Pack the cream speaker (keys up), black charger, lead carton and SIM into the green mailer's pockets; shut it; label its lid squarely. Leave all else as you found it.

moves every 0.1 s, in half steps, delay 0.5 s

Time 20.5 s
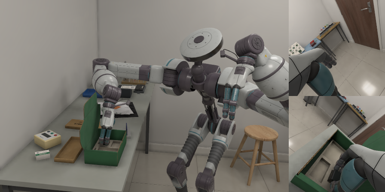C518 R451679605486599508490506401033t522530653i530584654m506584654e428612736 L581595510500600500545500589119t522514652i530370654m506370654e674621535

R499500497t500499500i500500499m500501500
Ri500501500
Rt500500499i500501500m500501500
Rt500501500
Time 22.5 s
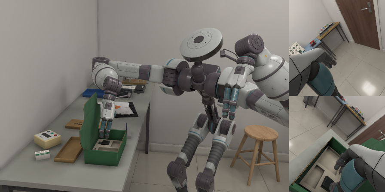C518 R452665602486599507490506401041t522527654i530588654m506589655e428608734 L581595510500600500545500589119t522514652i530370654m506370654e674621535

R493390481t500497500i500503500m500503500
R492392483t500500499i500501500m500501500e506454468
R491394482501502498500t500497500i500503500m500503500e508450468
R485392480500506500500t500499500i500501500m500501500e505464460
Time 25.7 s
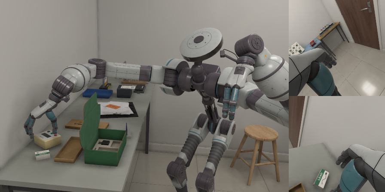C518 R376661581501600500408501461086t521505653i530611655m506611654e426605705 L581595510500600500545500589119t522514652i530370654m506370654e674621535

R501526483e500502485
R505546471500496500500
R504560462499494502500
R504568469499494502500
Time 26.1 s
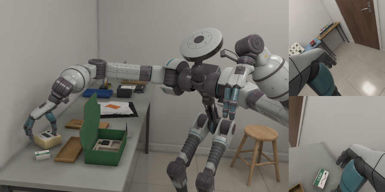C518 R375662582500600500408501461086t521505653i530611655m506611654e426606705 L581595510500600500545500589119t522514652i530370654m506370654e674621535

R502566481
R500554491498498499500
R499544497
R500526500
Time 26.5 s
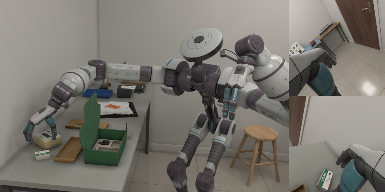C518 R376669577500600500409501459086t521505653i530611655m506611654e426607702 L581595510500600500545500589119t522514652i530370654m506370654e674621535

hold
R500500500
R500500500
hold
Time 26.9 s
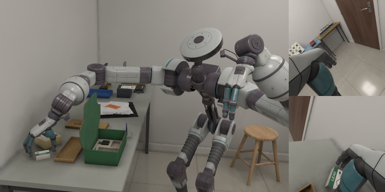C518 R376682573500600500410500457086t521505653i530611655m506611654e426613698 L581595510500600500545500589119t522514652i530370654m506370654e674621535

R500504500
R500508500
R500510500502500501500
R500510500
R500510500
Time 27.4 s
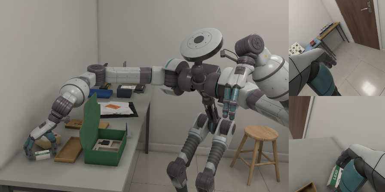C518 R376684573500600500410500457086t521505653i530611655m506611654e426614698 L581595510500600500545500589119t522514652i530370654m506370654e674621535

R500500500
hold
hold
hold
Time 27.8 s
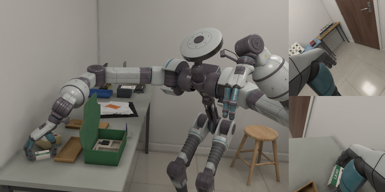C518 R376686573500600500410500457086t521505653i530611655m506611654e426615697 L581595510500600500545500589119t522514652i530370654m506370654e674621535

hold
hold
R500490500
R502480501t501502500i500498500m500498500
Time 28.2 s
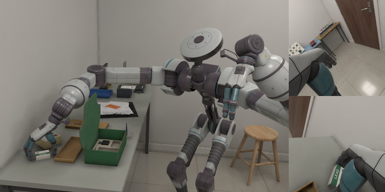C518 R376686573500600501410500457086t521505653i530611655m506611654e426615697 L581595510500600500545500589119t522514652i530370654m506370654e674621535

R502482501t501505500i500495500m500495500
Rt500509500i500492500m500492500
Rt500511500i500490500m500490500
Rt500511500i500490500m500490500
Rt500502500i500498500m500499500
Rt500505500i500497500m500499500
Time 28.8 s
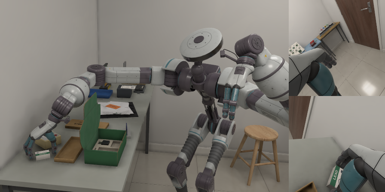C518 R376683573500600500410500457084t521506653i530610655m506610654e426614697 L581595510500600500545500589119t522514652i530370654m506370654e674621535

hold
Rt500507500i500495500m500497500
Rt500507499m500496499
Ri500495499
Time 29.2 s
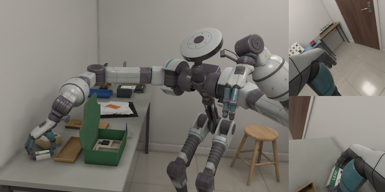C518 R377683573500600501410500457064t521516653i530600655m506600655e426614698 L581595510500600500545500589119t522514652i530370654m506370654e674621535

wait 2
R500472500
R499440502
R502408501499498502500
R505396503500496500500
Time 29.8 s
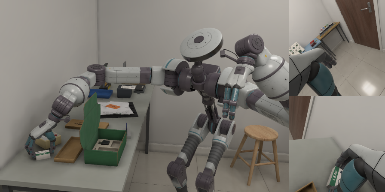C518 R376683573500600501410500457061t521517653i530598654m506599654e426614698 L581595510500600500545500589119t522514652i530370654m506370654e674621535

R514388504501492498500
R523392508501488498500e502454514
R534394512501482498500
R542396515503478497500
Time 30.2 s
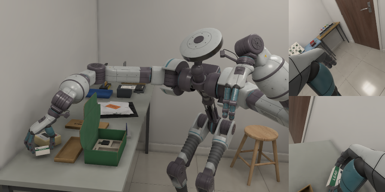C518 R376675574500600500410500457061t521517653i530598654m506599654e426612698 L581595510500600500545500589119t522514652i530370654m506370654e674621535

R543400516503478497500
R544400514502478496500
R544400514502476496500
R546398515503476497500e508462512
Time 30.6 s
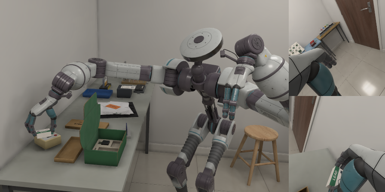C518 R380651575500600500413500450061t521517653i530598654m506599654e426603701 L581595510500600500545500589119t522514652i530370654m506370654e674621535

R546400515503476497500e508460506
R550400516503476497500e508464506
R557408520504474495500e508468506
R569418523504472495500
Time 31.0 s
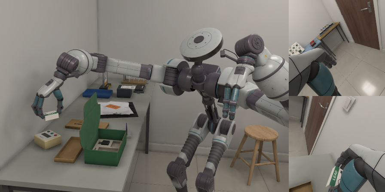C518 R389629578501600502423502437061t521517653i530598654m506599654e427596706 L581595510500600500545500589119t522514652i530370654m506370654e674621535

R582436527503470497500t501508500
R593456532503470497500
R599480535504470495500
R603502535504472495500e501500531
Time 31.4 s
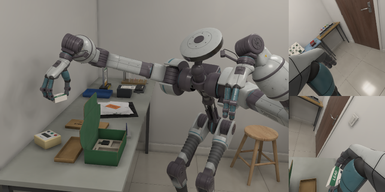C518 R400608581502600504436505424061t521517653i530598654m506599654e429589708 L581595510500600500545500589119t522514652i530370654m506370654e674621535

R603522535504474495500
R599536535503476497500
R593552532505478498500
R588562530503480497500
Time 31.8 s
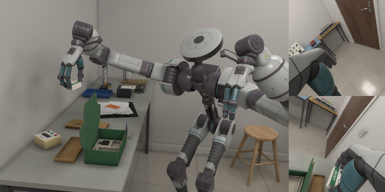C518 R418595588502600507454508412061t522517653i530598654m506599654e430585711 L581595510500600500545500589119t522514652i530370654m506370654e674621535

R579574525504482495500e496526527
R566588524504484495500e497528525
R549600518502488496500e497534525
R533608513501492498500e496538527
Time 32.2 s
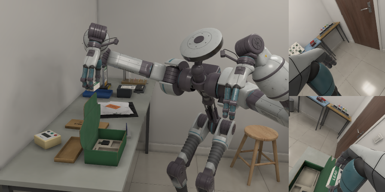C518 R440600595501599510472510405061t522517653i530599654m506599654e429586719 L581595510500600500545500589119t522514652i530370654m506370654e674621535

R518612508501494498500
R506612505501496498500
R497612501
R493606501e500532515
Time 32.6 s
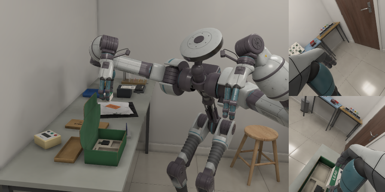C518 R456616601501599513485513402061t522517653i530599654m506599654e429592724 L581595510500600500545500589119t522514652i530370654m506370654e674621535

R493584501
R497560501
R500532500
hold
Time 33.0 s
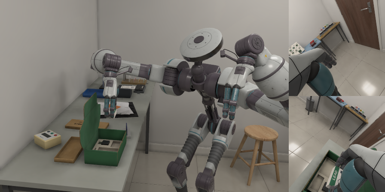C518 R459640603501599514489514402061t522517653i530599654m506599654e428601729 L581595510500600500545500589119t522514652i530370654m506370654e674621535

hold
hold
R511512496
R524526491
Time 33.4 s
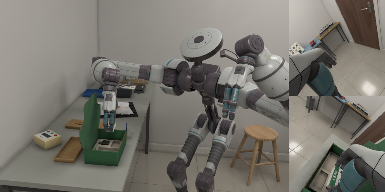C518 R458657603501599514489514402061t522517653i530599654m506599654e428607732 L581595510500600500545500589119t522514652i530370654m506370654e674621535

R530542492
R528550493
R517550497
R505544503
R500538504e501508503
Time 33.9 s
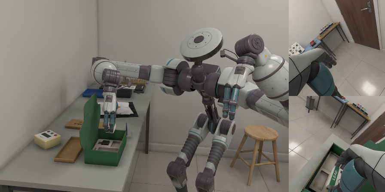C518 R459658603501599513489513402061t522517653i530599654m506599654e428608731 L581595510500600500545500589119t522514652i530370654m506370654e674621535

R501530503e501504498
R500516500
R500506500
R500498500500500500500
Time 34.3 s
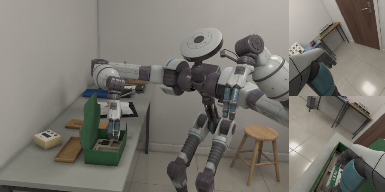C518 R465668601501599514489514402061t522517653i530599654m506599654e427611728 L581595510500600500545500589119t522514652i530370654m506370654e674621535

hold
R500500500
R500504500502500501500
R502510501
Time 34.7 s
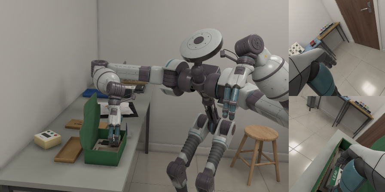C518 R465674602501599514489514402061t522517653i530599654m506599654e427612729 L581595510500600500545500589119t522514652i530370654m506370654e673622534

R502512501
R502512501500498500500
R500512500
R500512500
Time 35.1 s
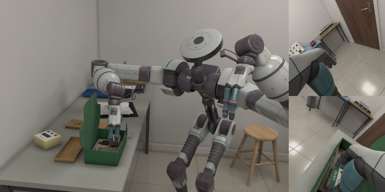C518 R465674602501599514489514402061t522517653i530599654m506599654e427612729 L581595510500600500545500589119t522514652i530370654m506370654e673621534

R500512500
R500510500
R500510500
R500510500
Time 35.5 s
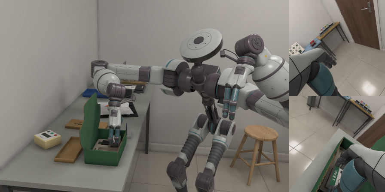C518 R465676602501599514490514402061t522517653i530599654m506599654e427613728 L581595510500600500545500589119t522514652i530370654m506370654e673622534

R500500500
hold
R500500500
hold
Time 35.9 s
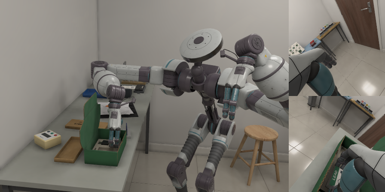C518 R465679602501599514490514402061t522517653i530598654m506599654e427614728 L581595510500600500545500589119t522514652i530370654m506370654e673622534

hold
hold
hold
Rt500506499i500496500m500498500
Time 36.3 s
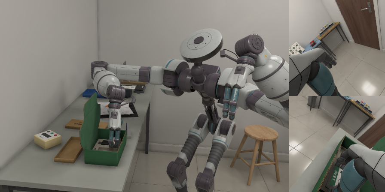C518 R465679602501599514490514401061t522517653i530598654m506599654e427614728 L581595510500600500545500589119t522514652i530370654m506370654e673622534

R498500499t500504499i500497500m500499500
R499500497t500501500i500499500
Rt500500501i500501500m500500499
Rt500500501m500501500
Rt500501500
Rt500500499i500501500
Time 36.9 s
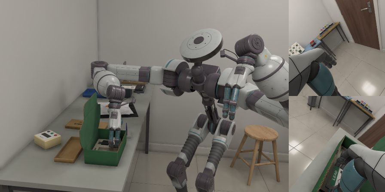C518 R465679602501599514490514402062t522517653i530598654m506599654e427614728 L581595510500600500545500589119t522514652i530370654m506370654e673622534

Rt500498500i500503500m500503500
R499500497t500498500i500504500
Rt500498500m500502500
R500500500i500501500
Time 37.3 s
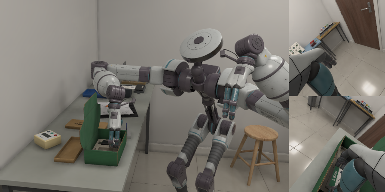C518 R465679602501599514490514402064t521515654i530599654m506600654e427614728 L581595510500600500545500589119t522514652i530370654m506370654e673622534

hold
R500498500
R500494500
R501482498
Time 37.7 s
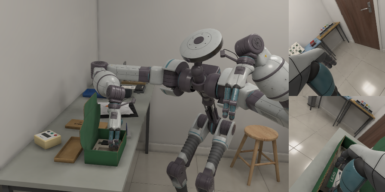C518 R465679602501599514490514402069t521513654i530603654m506602654e427614728 L581595510500600500545500589119t522514652i530370654m506370654e673622534

R500468496t500501500
R498444490
R499424488
R500408487e499464482
R499396488e499454482
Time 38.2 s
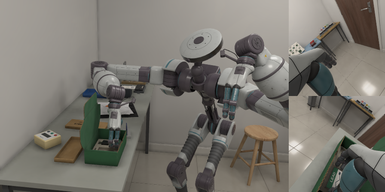C518 R465678602501599514490514402070t521513653i530603654m506603654e427614728 L581595510500600500545500589119t522514652i530370654m506370654e673622534

R498392495e503458488
R497392501e503464493
R495392506e505462494
R495392506e505462494
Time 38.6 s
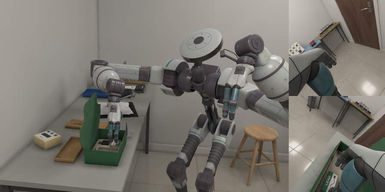C518 R465667600501599514490514402069t521513653i530603654m506603654e426611726 L581595510500600500545500589119t522514652i530370654m506370654e673622534

R495394506e505462494
R492394507e506462492
R479396512503504499500e506464496
R462404515503506499500e506470501
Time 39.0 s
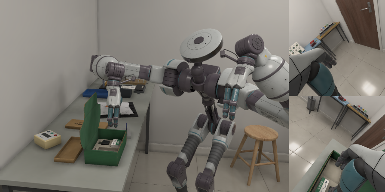C518 R464645598500599514490514402069t521513653i530603654m506603654e427602724 L581595510500600500545500589119t522514652i530370654m506370654e673622534

R438422520500510500500e507478510
R419444522500514500500
R404472526500516500500
R397496527500518500500
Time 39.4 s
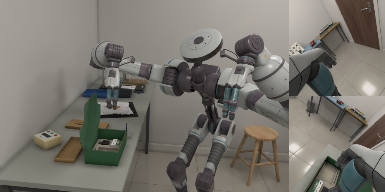C518 R463621600501599514490514402069t521513653i530603654m506603654e428594723 L581595510500600500545500589119t522514652i530370654m506370654e673622534

R394514524499518502500e502516534
R397524523499518502500
R400534522499518502500
R402542521499518502500
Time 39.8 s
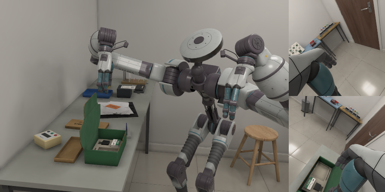C518 R450604604502599514482514403069t521513653i530603654m506603654e429589725 L581595510500600500545500589119t522514652i530370654m506370654e673621534

R406552518499518502500
R410558518499516502500e501518521
R415566516499516502500
R421570514499516502500
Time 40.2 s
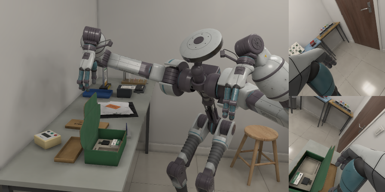C518 R428605609505599514470514406069t521513653i530603654m506603654e430593731 L581595510500600500545500589119t522514652i530370654m506370654e673622534

R424578511499516502500
R428584508499514502500
R432586508499514502500
R434586509499514502500e499520506
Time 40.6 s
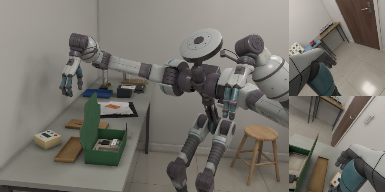C518 R408616614506599513458514410069t521513653i530603654m506603654e430598736 L581595510500600500545500589119t522514652i530370654m506370654e673622534

R434584509499514502500e498518504
R437578508499512502500e498516499
R451564506499510502500
R468544503499508502500
